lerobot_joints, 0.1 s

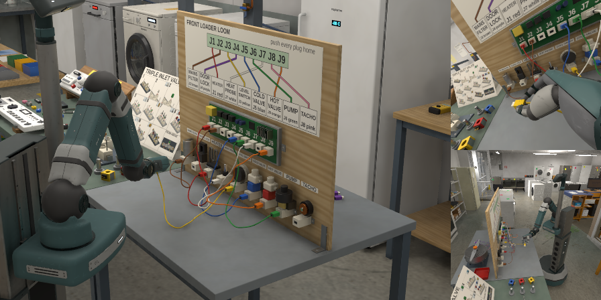R joints -91 40 115 -47 76, 15 653 161, -59 70 -39, 77 64 0, 4, tips 15 34 124, 15 61 125, 6 44 63. Torso joints 668. Base. Camera 927 -1402 995, -28 90 -33, 95 30 -1
{"j1.pos": -90.7, "j2.pos": 40.2, "j3.pos": 115.1, "j4.pos": -46.9, "j5.pos": 75.8, "grip.pos": 4, "thumb_x.pos": 14.9, "thumb_y.pos": 33.5, "thumb_z.pos": 124.0, "index_x.pos": 15.4, "index_y.pos": 60.9, "index_z.pos": 125.2, "middle_x.pos": 6.4, "middle_y.pos": 44.1, "middle_z.pos": 63.4, "t1.pos": 668.4, "forward.pos": 0.0, "left.pos": 0.0, "turn_left.pos": 0.0}

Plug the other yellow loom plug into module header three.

{"j1.pos": -89.1, "j2.pos": 34.1, "j3.pos": 115.6, "j4.pos": -41.6, "j5.pos": 75.9, "grip.pos": 0, "thumb_x.pos": 16.2, "thumb_y.pos": 48.3, "thumb_z.pos": 119.2, "index_x.pos": 17.5, "index_y.pos": 46.3, "index_z.pos": 120.1, "middle_x.pos": 6.3, "middle_y.pos": 44.1, "middle_z.pos": 63.9, "t1.pos": 668.4, "forward.pos": 0.0, "left.pos": 0.0, "turn_left.pos": 0.0}
